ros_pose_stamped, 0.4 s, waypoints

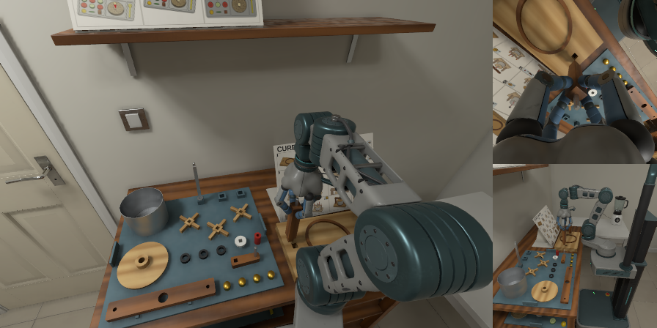R 403 -94 216, 0 0 -100, 2 100 0, 22, tips 0 -18 157, 21 0 157, 0 23 157, -20 0 157. Base. Head -13 38. Camera 24 144 708, 77 -18 -62, -23 -97 0
pose: {position: {x: 0.4029, y: -0.0939, z: 0.2157}, orientation: {x: 0.012, y: 1.000, z: 0.002, w: 0.002}}
gripper: {position: 0.0220}
thumb: {thumb_x: 0.0000, thumb_y: -0.0181, thumb_z: 0.1570}
index: {index_x: 0.0211, index_y: 0.0000, index_z: 0.1568}
middle: {middle_x: 0.0000, middle_y: 0.0229, middle_z: 0.1569}
ring: {ring_x: -0.0199, ring_y: 0.0000, ring_z: 0.1571}
base: {forward: 0.0000, left: 0.0000, turn_left: 0.000}
head: {pan: -0.229, tilt: 0.664}

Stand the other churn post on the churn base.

pose: {position: {x: 0.3906, y: -0.1056, z: 0.2055}, orientation: {x: 0.012, y: 1.000, z: 0.002, w: 0.002}}
gripper: {position: 0.0072}
thumb: {thumb_x: 0.0000, thumb_y: -0.0039, thumb_z: 0.1497}
index: {index_x: 0.0005, index_y: 0.0005, index_z: 0.1456}
middle: {middle_x: 0.0000, middle_y: 0.0007, middle_z: 0.1453}
ring: {ring_x: 0.0021, ring_y: 0.0005, ring_z: 0.1446}
head: {pan: -0.226, tilt: 0.663}
